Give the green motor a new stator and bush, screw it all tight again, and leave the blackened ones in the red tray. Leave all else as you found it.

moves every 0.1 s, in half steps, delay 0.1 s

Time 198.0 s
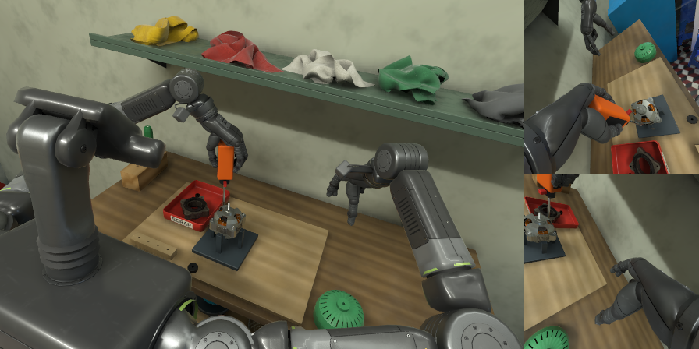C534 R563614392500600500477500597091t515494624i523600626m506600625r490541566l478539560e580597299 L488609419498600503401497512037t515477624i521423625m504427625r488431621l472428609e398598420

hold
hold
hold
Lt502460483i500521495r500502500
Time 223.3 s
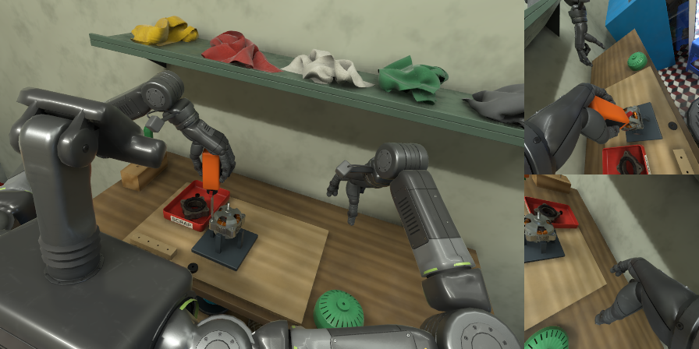C534 R563614393500600500477500597091t515494624i523600626m506600625r490541566l478539560e580597299 L481607402502600504401502512036t509477624i521425625m505426626r488428622l472428609e391598420

L498498502500500502500
L499500506t504461484
L499498504502500502500
hold
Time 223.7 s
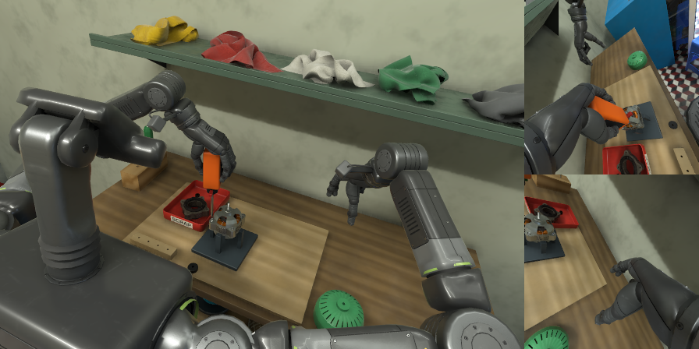C534 R563614393500600500477500597091t515494624i523600626m506600625r490541566l478539560e580597299 L481607403501600504401501512036t507477623i521425625m505426626r488427622l472428609e391597420

hold
hold
hold
L495500497500500498500
L495502495
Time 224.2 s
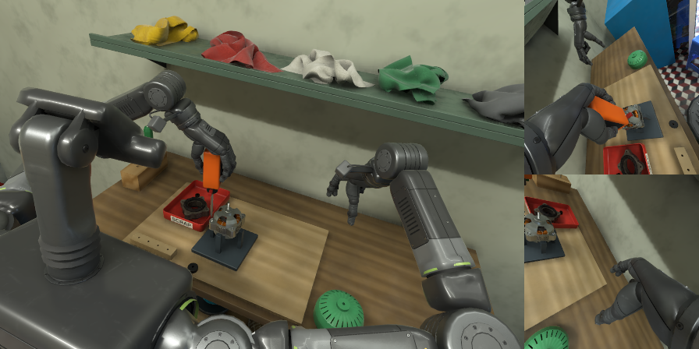C534 R563614393500600500477500597091t515494624i523600626m506600625r490541566l478539560e580597299 L481607403501600505401500512036t506477623i521426625m505426626r488427622l472428609e391597420

L495504495500500498500
L497504496
L498502498
hold
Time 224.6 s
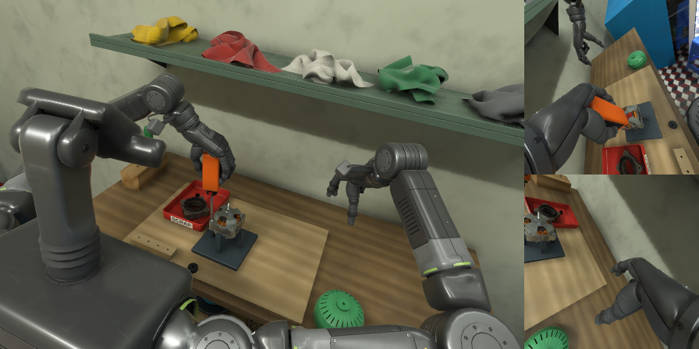C534 R563614393500600500477500597091t515494624i523600626m506600625r490541566l478539560e580597299 L481608403502600505401501512036t506477623i521426625m505426626r488427622l472428609e390598420

hold
L496504501
L496510501
L496516499
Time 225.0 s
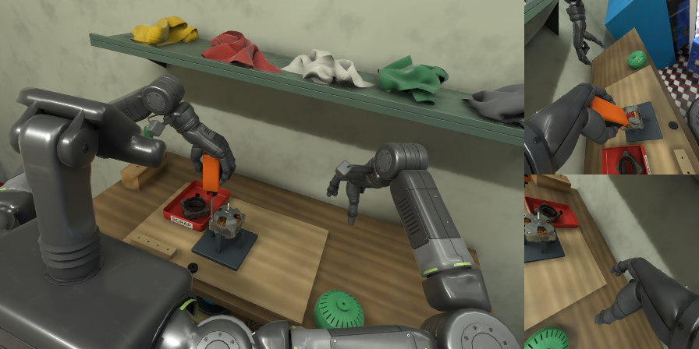C534 R563614392500600500477500597091t515494624i523600626m506600625r490541566l478539560e580597299 L481609403503600505401502512036t505477623i521426625m505426626r488426622l472428609e390599420

L496520499
L496522501t507461485i500517496
Lt514460485i499517496r500506499
hold
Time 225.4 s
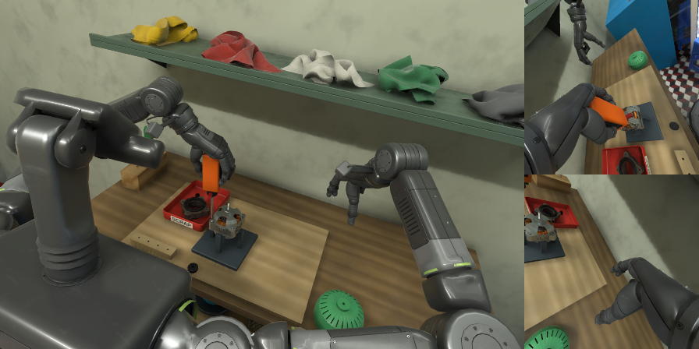C534 R563614392500600500477500597091t515494624i523600626m506600625r490541566l478539560e580597299 L481609402504600505401503512035t504477623i522426625m505426626r488426622l472428609e390600420

hold
hold
L498520498498500502500
hold
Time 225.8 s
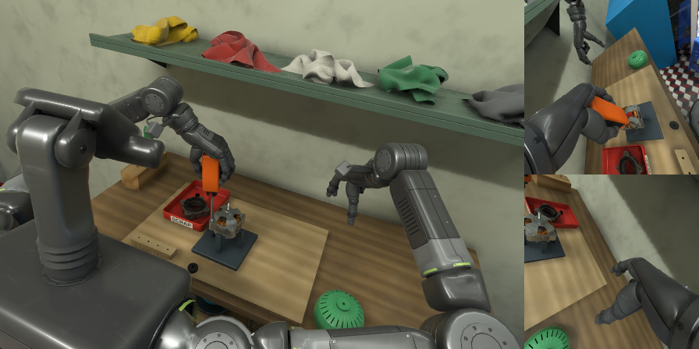C534 R563614392500600500477500597091t515494624i523600626m506600625r490541566l478539560e580597299 L481609403503600506401503511036t508477623i521426625m505427626r488428622l472428609e390599420

hold
hold
hold
hold
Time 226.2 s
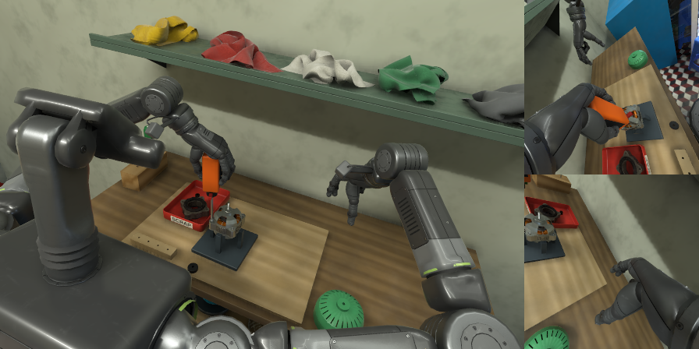C534 R563614392500600500477500597091t515494624i523600626m506600625r490541566l478539560e580597299 L481609403503600506401502511036t508477623i521426625m505427626r488428622l472428609e390599420

hold
hold
hold
hold
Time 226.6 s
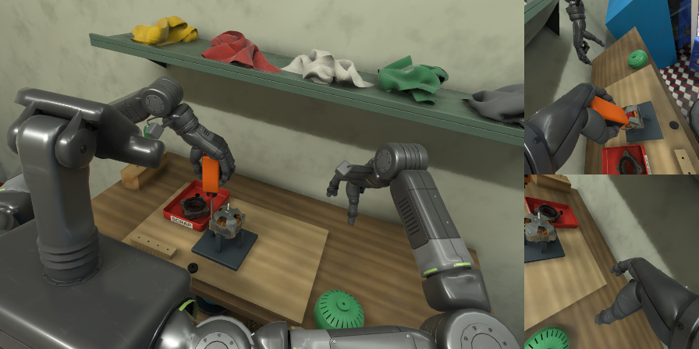C534 R563614392500600500477500597091t515494624i523600626m506600625r490541566l478539560e580597299 L481609403503600506401502511036t508477624i521426625m505427626r488428622l472428609e390599420

hold
hold
hold
hold
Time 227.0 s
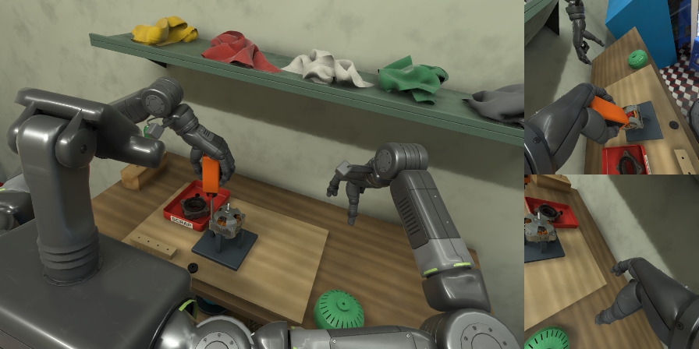C534 R563614392500600500477500597091t515494624i523600626m506600625r490541566l478539560e580597299 L481610403503600506401502511036t508478624i521426625m505427626r488428622l472428609e390600420

hold
hold
hold
Lt501459483i500520495m500512496r500504499
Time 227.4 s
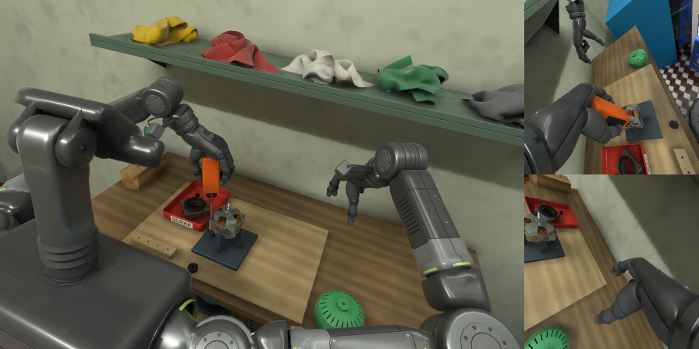C534 R563614393500600500477500597091t515494624i523600626m506600625r490541566l478539560e580597299 L481610403502600506401502510037t517478624i520424625m504429625r488432621l472428609e390599420

Lt496459483i501521495m500510497
Lt492459483i502522495
Lt491459483r500499501
Lt490459483
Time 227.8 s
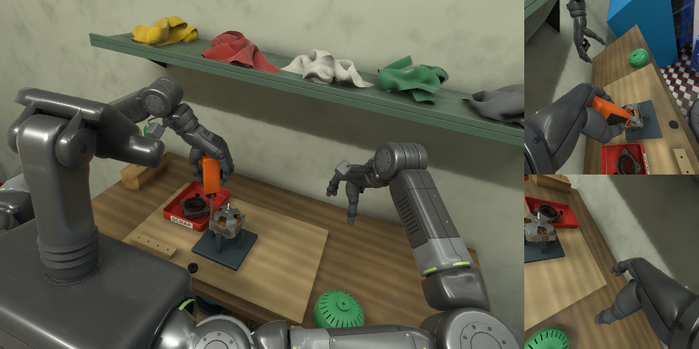C534 R563614393500600500477500597091t515494624i523600626m506600625r490541566l478539560e580597299 L481610403502600505400502509036t521478624i519423625m503430625r488435620l472428609e390599420

L501514496498498500500t489459483r500498501
L503512495500482500500t488459483m502510497r500497500
L504512497500472498500
L504512499500468498500i502522495r500501500
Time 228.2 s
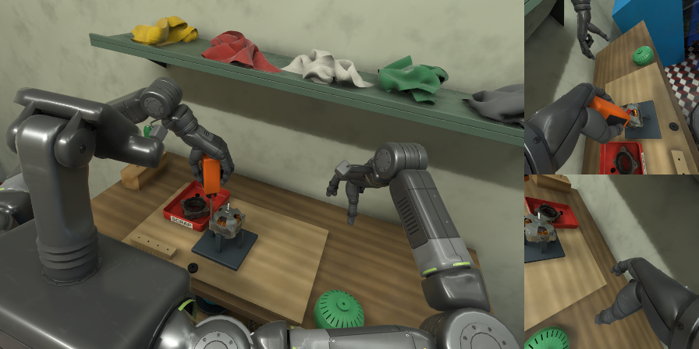C534 R563614392500600500477500597091t515494624i523600626m506600625r490541566l478539560e580597299 L481610403501600506400501499037t516478624i519423625m504428625r488432621l472428609e390598420

L504510499498466500500t493460483m501512496r500504499
L504510499498464500500
L502502502498472500500t497461484i501520495m501514495r500507498e504482497
L500488500500488500500
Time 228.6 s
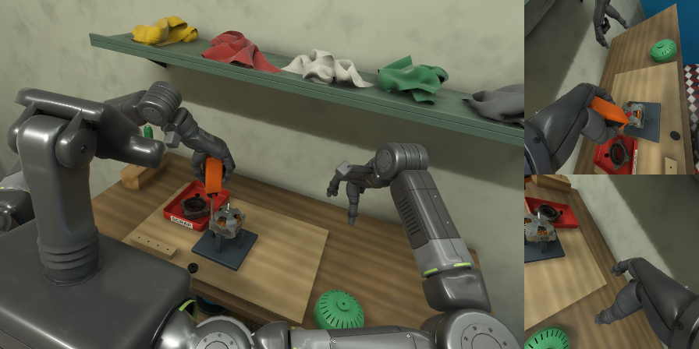C534 R563614392500600500477500597091t515494624i523600626m506600625r490541566l478539560e580597299 L482610403500600506404502473036t506477623i521425625m505426626r487428622l472428609e390594419

L498468498t501462485i500518496r501508498
L495446497
L495430497t513460484i498518495m499515495r501506498
L491440498500500500500
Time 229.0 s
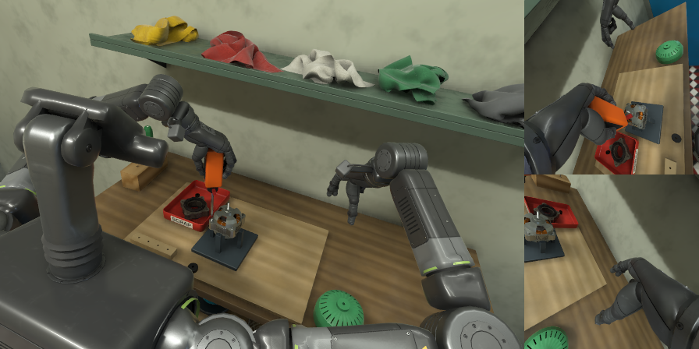C534 R563614393500600500477500597091t515494624i523600626m506600625r490541566l478539560e580597299 L482604403501600505405502470035t501477622i523427625m506426626r488426622l472428609e391591419

L482470512500494502500
L468488533500490502500t510460484r500505499
L448504554500484500500
L429516572500480500500t505460484i499520496e426522497
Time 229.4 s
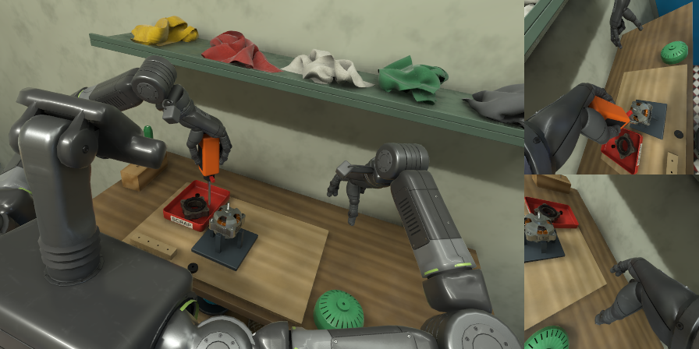C534 R563614392500600500477500597091t515494624i523600626m506600625r490541566l478539560e580597299 L478598407500600506406501465037t511477624i521424625m504427626r488429621l472428609e390587417

L417520581500476500500
L411522584500474500500t504460484
L413526583500472500500
L413524585500470500500t504460484
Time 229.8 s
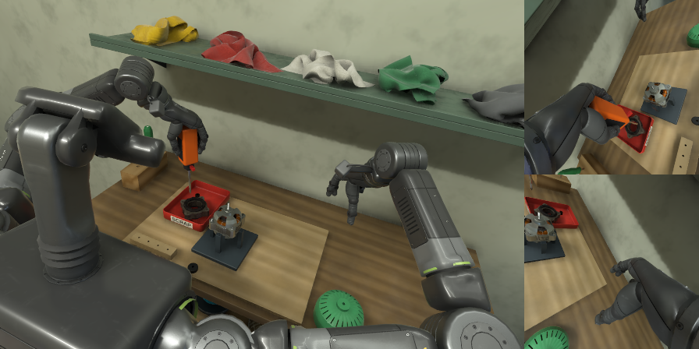C534 R563614393500600500477500597091t515494624i523600626m506600625r490541566l478539560e580596299 L461603424499600505414502449036t510477624i521425625m504427626r488428621l472428609e374592416

L412524588502468500500
L411522586502466500500t504460484e442518477
L412520588500466502500e446514476
L413518585500466500500
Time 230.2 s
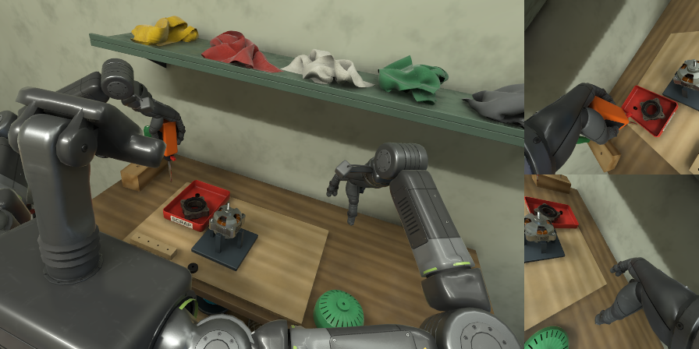C534 R563614393500600500477500597091t515494624i523600626m506600625r490541566l478539560e580597299 L443609443498600505428502430036t507477623i521425625m504426626r488427621l472428609e359598412

L412516588502466500500t505461485
L410516588502468502500
L411514586500470502500
L413516585500472500500
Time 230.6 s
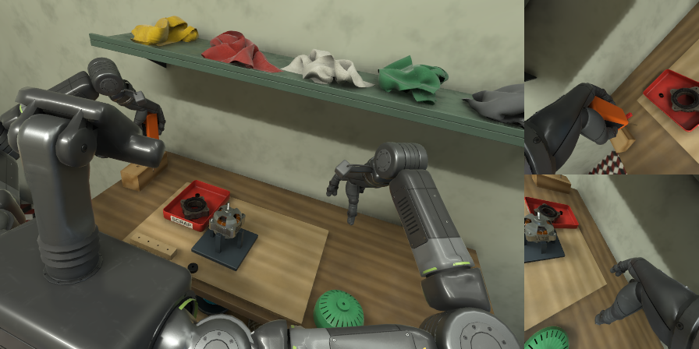C534 R563614393500600500477500597091t515494624i523600626m506600625r490541566l478539560e580597299 L425613461497600504446502416036t505477623i521426625m504426626r488427621l472428609e351601408

L418516580502476500500e483504489
L427516572502478500500i500517496r500505499
L444516554502482502500
L466518534502488502500
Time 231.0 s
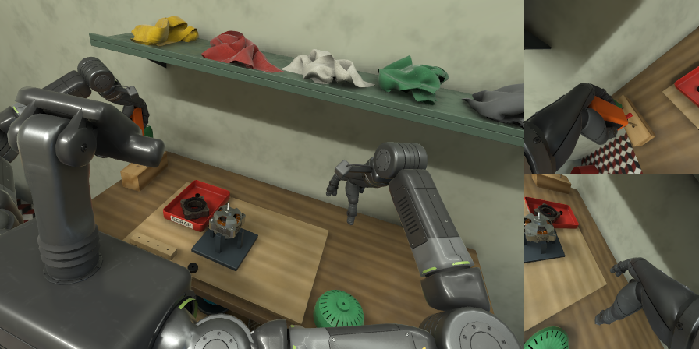C534 R563614393500600500477500597091t515494624i523600626m506600625r490541566l478539560e580597299 L408618478496600503462502407036t505477623i522426625m504426626r487426621l472428609e348603406

L485514515502494500500
L495504503500496500500
hold
hold
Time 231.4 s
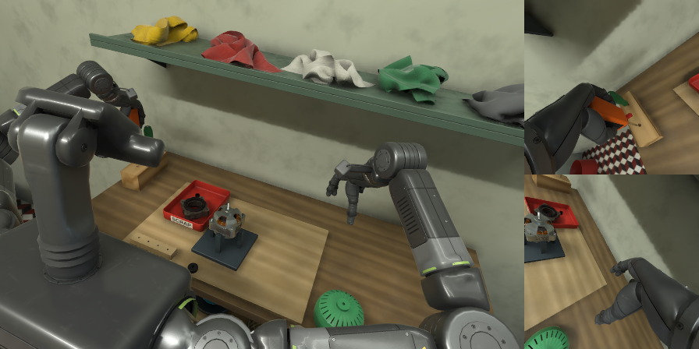C534 R563614393500600500477500597091t515494624i523600626m506600625r490541566l478539560e580597299 L405621481496600503467502406036t504477623i522426625m505426626r487426621l472428609e348604406

L500496498
L502496498
L504498497502498500500
L507498494502496500500
L505498495502496500500
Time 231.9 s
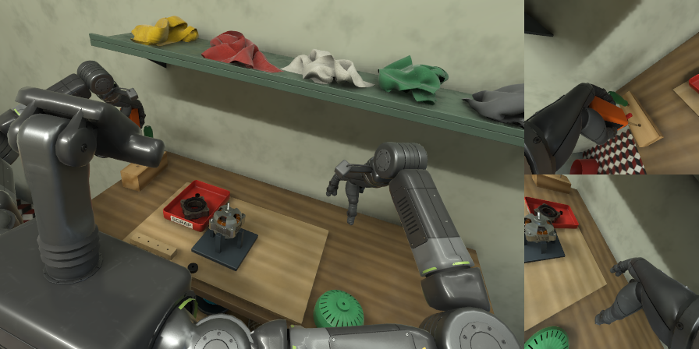C534 R563614393500600500477500597091t515494624i523600626m506600625r490541566l478539560e580597299 L405621481496600504467502406036t504477623i522426625m505426626r487426621l472428609e348604406

hold
hold
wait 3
L501494496
hold
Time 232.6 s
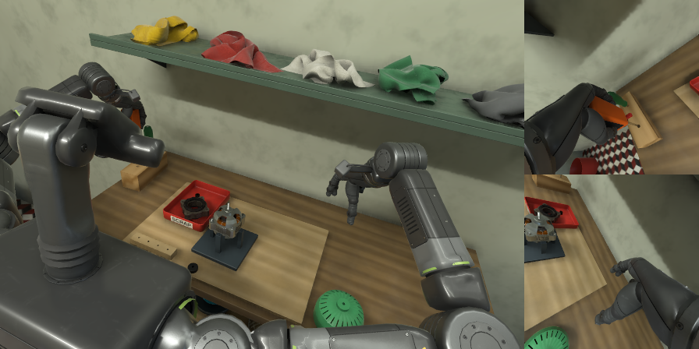C534 R563614393500600500477500597091t515494624i523600626m506600625r490541566l478539560e580597299 L406621481496600504469503405036t504477623i522426625m505426626r487426621l472428609e348604406

Lt506461485
hold
hold
L500508498
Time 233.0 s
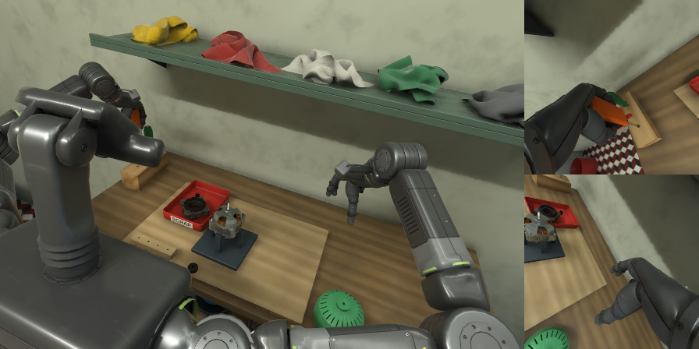C534 R563614393500600500477500597091t515494624i523600626m506600625r490541566l478539560e580597299 L406621481496600504469503405035t503477623i522427625m505426626r487426622l472428609e348604406

L500520498
L499536496498500500500
L500546498
L498554498
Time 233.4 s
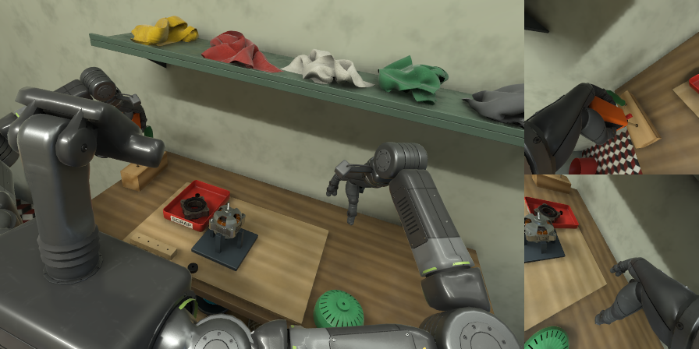C534 R563614393500600500477500597091t515494624i523600626m506600625r490541566l478539560e580597299 L406625481496600504469503405035t503477623i522427625m505426626r487426622l472428609e347606405

L499552496
L499542496t509462485
L500526498
L499512496
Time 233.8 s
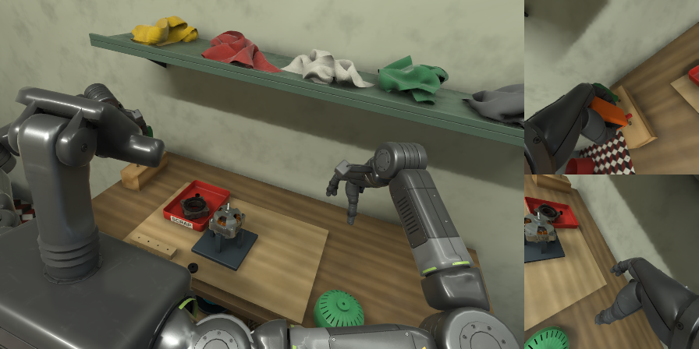C534 R563614393500600500477500597091t515494624i523600626m506600625r490541566l478539560e580597299 L406637481496600504469502405035t503477623i522426625m505426626r487426622l472428609e345610404

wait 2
L500494498
hold
L500496498t504479495i499509498m500508498r500503500
Lt499500500i500500501m500501500r500501500
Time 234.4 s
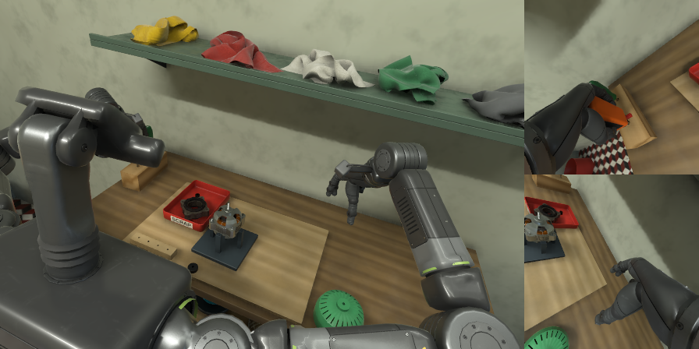C534 R563614393500600500477500597091t515494624i523600626m506600625r490541566l478539560e580597299 L406639481496600504469502405035t503477623i522426625m505426626r487426622l472428609e344611403

Lt500501500i500499500m500499500r500499500l500499500
Lt500501500i500499500m500498500r500498500l500498500
Lt500501500i500498500m500498500r500497500l500497500
Lt500502500i500498500m500498500r500497500l500496500
Lt505510500i500491499m500493499r500492500l500490500
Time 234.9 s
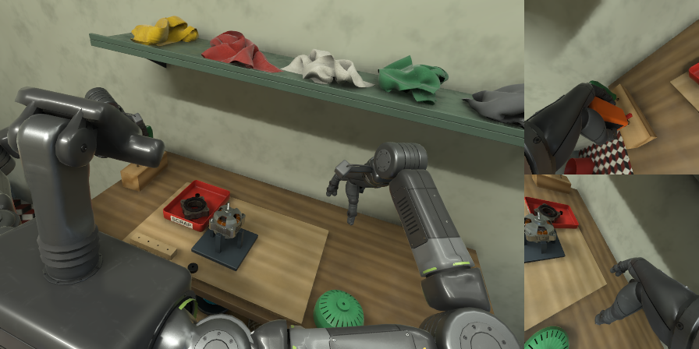C534 R563614393500600500477500597091t515494624i523600626m506600625r490541566l478539560e580597299 L406639481496600504469502405041t503480623i522424626m505423626r487423622l472427609e345611403

Lt508514501i500487500m500488500r500488500l500486500
Lt509513501i499488500m500488500r500488500l500487499
Lt506507501i499494500m500494500r501494500l501493499
Lt504503500i499500499m500499499r501500500
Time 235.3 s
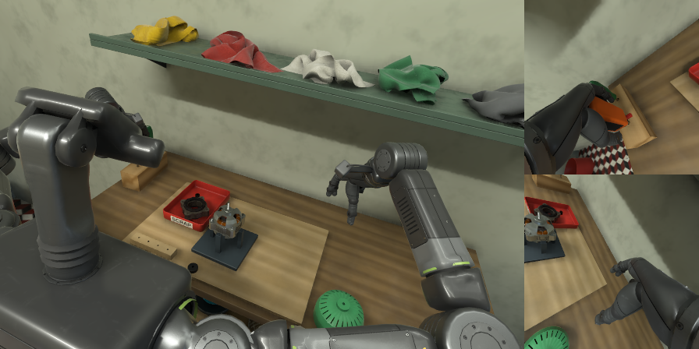C534 R563614393500600500477500597091t515494624i523600626m506600625r490541566l478539560e580597299 L406639481496600503469502405066t510493624i522411626m505412626r487411622l472411609e345611403

Li500502500
R500506490t500505500i500496500m500495500 L500482498
R503522473500502500500t500511500i500490500m500489500 L500456498t501500500e507480507
R506542452500506500500t500511500i501490500m500488500 L500428498e509472506
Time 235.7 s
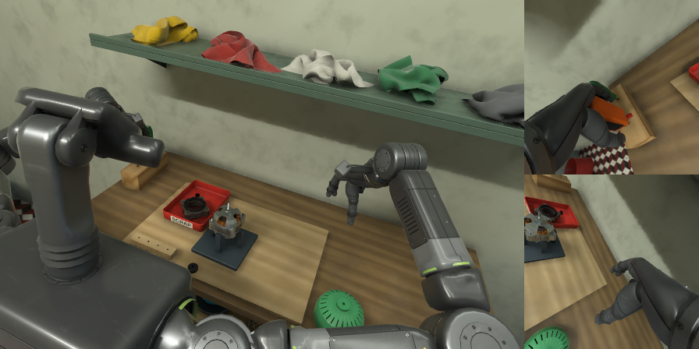C534 R563615392500600500477500597085t515497625i523597626m506597625r490541566l478539560e580598297 L406637481496600503469502405069t514495624i521411625m505411625r488411622l473409609e345609404

R509560435500510500500t500510500i501491500m500488500 L499410496e517468511
R509570425500516502500t500511500i500491500m500488500 L501406494e521468514
R508580419500518502500t500511500i500491500m500489500 L500416492500502498500e521470514
R508580419500520500500i500491500m500495500 L496438482498504498500e507478503
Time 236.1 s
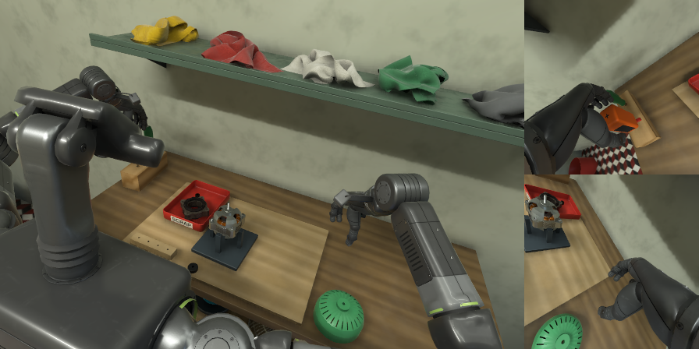C534 R565626380500600500484500599059t515509625i524585626m506583626r490541566l478539560e579603284 L406621480496600504469502405069t515496624i521411625m505411625r488411622l473409609e348604406

R507578417500518500500t500502500i500496500m500497500 L492462463497504496500
R508574419500516500500t500499500 L485482438497506496500
R507566427500514500500t500505499i500496499m500496499r500500499l501500499 L478494413497506496500
R505556444500510500500t500501500i500499500m500500499r500499500l501500500 L477504409495506497500
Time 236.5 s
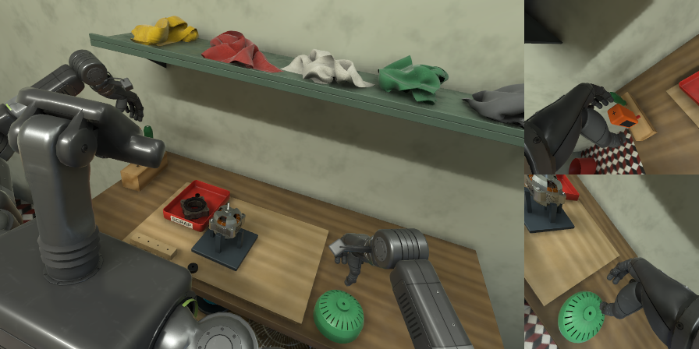C534 R567645362500600501499499600046t515516625i524578626m506576625r490541566l478539560e571611259 L404612471499600502465501406069t515495624i521411625m505411625r488411622l473409609e342603401

R503546465500506500500t500501500m500501500e478514462 L482510424
R501530485i500501500 L488510453
R502514498
R500504500498500500500 L500500498
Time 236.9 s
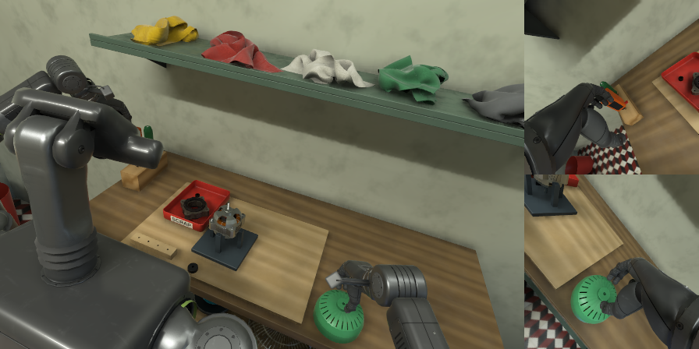C534 R567653355500600501503499600044t515517624i524576626m506576625r490540566l479539559e568613253 L401614458500600501463501407069t515495624i521411625m505411625r488411622l473409609e336604396

hold
hold
hold
hold
R502498502 L500500500
